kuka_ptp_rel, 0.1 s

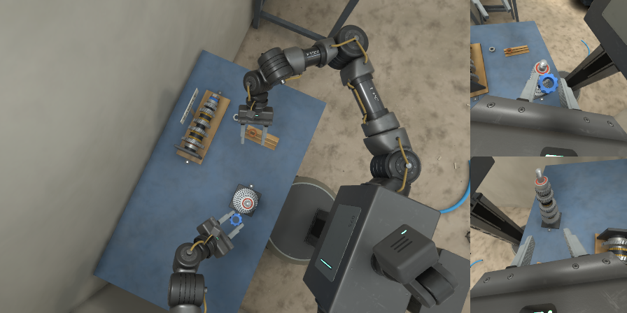R joints 92 50 -81 101 -67 44 -134, 478 -187 280, -26 72 -64, 94 34 0, 58. L joints 111 38 -105 111 -36 46 -114, 424 81 314, -39 -66 -65, -86 51 0, 39. Torso joints 713. Camera 467 -16 1231, 5 -10 -99, -91 -41 0

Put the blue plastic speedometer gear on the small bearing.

R: PTP_REL {A1 -0.10, A2 0.00, A3 0.03, A4 0.16, A5 0.10, A6 -0.15, A7 0.12}
L: PTP_REL {A1 -0.89, A2 -1.67, A3 0.75, A4 0.66, A5 0.72, A6 -2.18, A7 1.57}
L: GRIP(28.9)
SET_torso({t1 1.0})
